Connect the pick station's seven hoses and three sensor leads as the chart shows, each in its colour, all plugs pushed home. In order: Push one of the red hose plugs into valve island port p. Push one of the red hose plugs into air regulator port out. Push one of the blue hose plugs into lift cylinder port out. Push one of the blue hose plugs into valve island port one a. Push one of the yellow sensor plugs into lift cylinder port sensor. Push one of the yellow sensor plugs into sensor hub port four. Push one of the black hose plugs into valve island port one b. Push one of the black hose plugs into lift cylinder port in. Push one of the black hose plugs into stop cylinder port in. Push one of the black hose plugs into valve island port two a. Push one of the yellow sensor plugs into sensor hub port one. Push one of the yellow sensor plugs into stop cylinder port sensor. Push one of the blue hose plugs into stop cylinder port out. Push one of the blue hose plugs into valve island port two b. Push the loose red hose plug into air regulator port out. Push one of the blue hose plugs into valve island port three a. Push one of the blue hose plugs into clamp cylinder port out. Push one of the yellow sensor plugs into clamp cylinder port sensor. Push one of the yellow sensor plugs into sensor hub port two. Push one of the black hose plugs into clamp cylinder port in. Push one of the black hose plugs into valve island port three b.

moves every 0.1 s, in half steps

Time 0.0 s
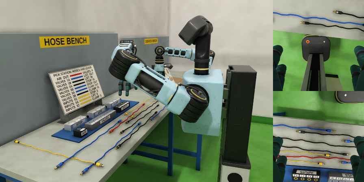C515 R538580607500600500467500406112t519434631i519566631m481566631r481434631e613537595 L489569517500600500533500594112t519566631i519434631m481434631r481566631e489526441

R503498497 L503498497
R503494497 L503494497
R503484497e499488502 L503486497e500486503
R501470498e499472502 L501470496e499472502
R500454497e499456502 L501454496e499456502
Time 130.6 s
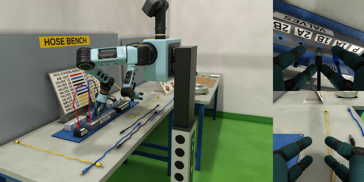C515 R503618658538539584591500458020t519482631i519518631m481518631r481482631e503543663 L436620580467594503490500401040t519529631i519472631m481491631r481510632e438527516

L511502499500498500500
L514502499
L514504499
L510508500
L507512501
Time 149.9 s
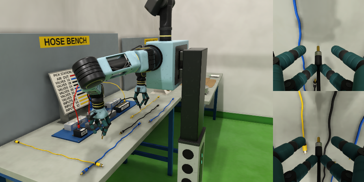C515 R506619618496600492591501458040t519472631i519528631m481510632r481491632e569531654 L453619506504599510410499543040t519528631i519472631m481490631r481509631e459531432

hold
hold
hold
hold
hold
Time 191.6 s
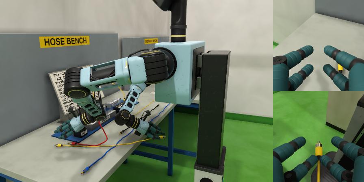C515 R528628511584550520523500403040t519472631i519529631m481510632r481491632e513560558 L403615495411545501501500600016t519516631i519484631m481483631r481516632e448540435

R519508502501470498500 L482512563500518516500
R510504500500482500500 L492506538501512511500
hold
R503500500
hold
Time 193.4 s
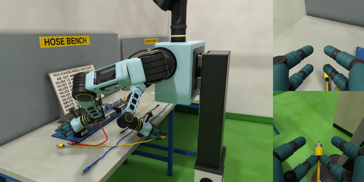C515 R530629511582550529533500406040t519472631i519529631m481510632r481491632e511560554 L400620505409542501502500600016t519516631i519484631m481483631r481516632e452546445

L498524537501484493500
L499518530501486493500
L502512517
L502504507
hold
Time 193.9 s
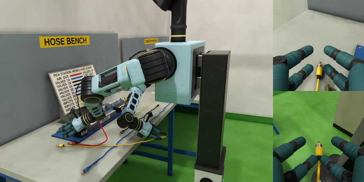C515 R530629511582550528533500406040t519472631i519529631m481510632r481491632e511560554 L399623510411545494494501600016t519516631i519484631m481483631r481516632e457551453

hold
L500510500
L500526500502502501500
L502542501
L503550500
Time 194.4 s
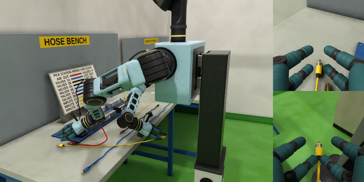C515 R530629511582550528533500406040t519472631i519529631m481510632r481491632e511560554 L399628510411545495495500600016t519516631i519484631m481483631r481516632e459554454

L503550500
L503546500500502500500
L503536500
L503526500
L503514500
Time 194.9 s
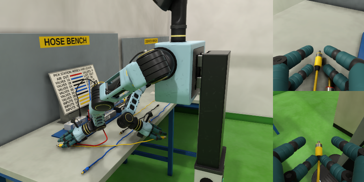C515 R530629511582550528533500406040t519472631i519529631m481510632r481491632e511560554 L399637510411545496495500600016t519516631i519484631m481483631r481516632e465561458

hold
L503502497
Lr500500499
hold
Lt500494500i500505500m500505500r500494500
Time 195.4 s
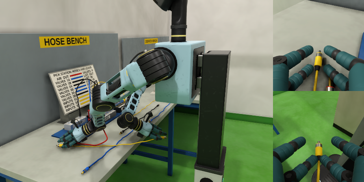C515 R530629511582550528533500406040t519472631i519529631m481510632r481491632e511560554 L399637510411545496495500600016t519516631i519484631m481484631r481516631e466561458

L503500497r500495500
Li500505500
L501500498t500497499i500505499m500505499r500495499
Lt500500499i500501500m500503500r500497500
Lt500501500
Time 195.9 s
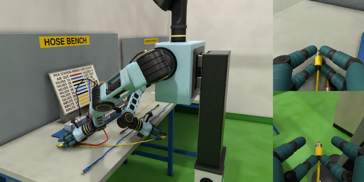C515 R530629511582550528533500406040t519472631i519529631m481510632r481491632e511560554 L399637510411545496496500600004t519510631i519490631m481488631r481512631e466561458

Lt500501500m500502500r500498500
Lr500497499
hold
Lm500502499
hold
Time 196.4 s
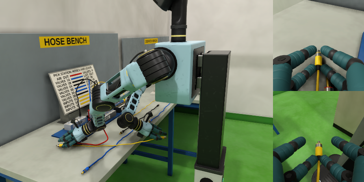C515 R530629511582550528533500406040t519472631i519529631m481510632r481491632e511560554 L399637510411545496496500600005t519511631i519489631m481489631r481511631e466561458

Lm500503499r500497499
hold
Lt500509500i500491500m500506498r500494498
Lt500518501i500490500m500510497r500490497
Li500490500m500513496r500486496
Lt500510500i500489500m500514496
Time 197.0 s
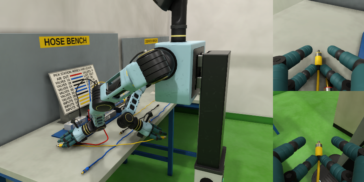C515 R530629511582550528533500406040t519472631i519529631m481510632r481491632e511560554 L399637510411545496496500600027t519525632i519481631m481490631r481510631e466561458

Li500490500m500515495r500485494
Li500493500m500517493r500483492
Lm500517492
hold
hold
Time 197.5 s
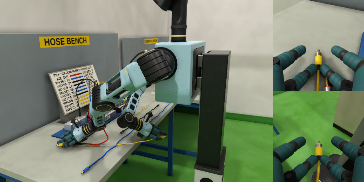C515 R530629511582550528533500406040t519472631i519529631m481510632r481491632e511560554 L399637510411545496496500600040t519528631i519472631m481491632r481510632e466561458

hold
R504496501498500509500 L500490482502496488500
R507494501495500519500 L501480462502492478500
R509494502490500531500 L502472429504484467500
R510496500487502538500 L506472401506480458500
R512498502484502541500 L507472381507476454500e434436389
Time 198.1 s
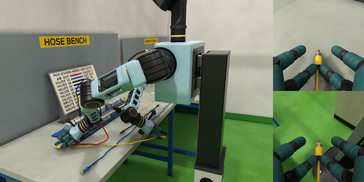C515 R531629512573563526533500406040t519472631i519529631m481510632r481491632e512557560 L399634500420559491488499599040t519528631i519472631m481491632r481509632e455554446

R510498500484504544500 L508474374508474452500
R506496502484504544500 L503474380508476450500
R498490506485504547500 L495468392512478448500
R481470523483496546500 L487450406513478449500
R462450544483486543500 L483432416517474451500
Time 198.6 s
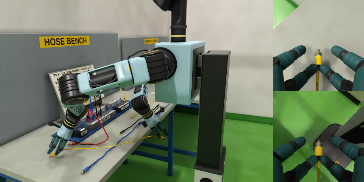C515 R530627513547587516531500405040t519472631i519529631m481510632r481491632e517549573 L399629476448584485472500596040t519528631i519472631m481491632r481509632e447542422

R445436564484474539500e540414574 L490420417517468457500
R435432576485466534500e550408572 L502420416516464461500
R431430581486462530500 L517424413515462466500
R430430579486460527500 L530426413515460469500
R428428578484458526500 L549428416519458471500
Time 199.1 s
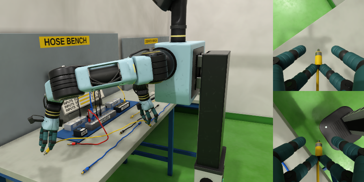C515 R515613528520597511553499415040t519472631i519529631m481510632r481491632e529531588 L400613458477597487448499586040t519528631i519472631m481491632r481509632e449533402

R428430575482458524500 L565428418520456472500
R432430571480456525500 L581430427522454474500
R437434564478456523500 L593432434522454474500
R440438554477458522500 L601436446524456473500
R443444544475460521500 L602442457526460475500
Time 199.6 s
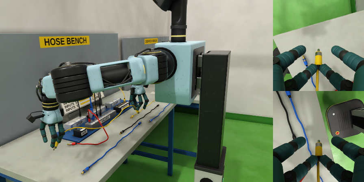C515 R500599542500600498577499436040t519472631i519529631m481510632r481491632e550522597 L417599443497600500423498564040t519528631i519472631m481491632r481509632e461528380

R450456529476468519500 L589454470526468478500
R460468517479476516500 L568466483522476482500
R475482508 L540480492516486487500
R489492504493494505500
hold
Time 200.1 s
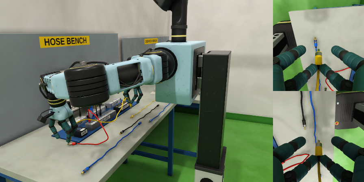C515 R492592546492598484587499450040t519472631i519529631m481510632r481491632e557522598 L430592439507599515413499550040t519528631i519472631m481491632r481509632e472527370

R503500500499500502500
hold
hold
hold
R503500497
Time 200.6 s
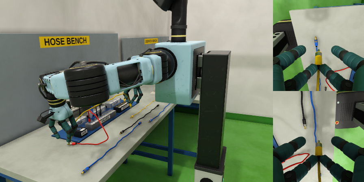C515 R492592546491598484587500450040t519472631i519529631m481510632r481491632e558522598 L431592439508599515413500550040t519528631i519472631m481491632r481509632e472527370

L504498501
hold
hold
hold
hold
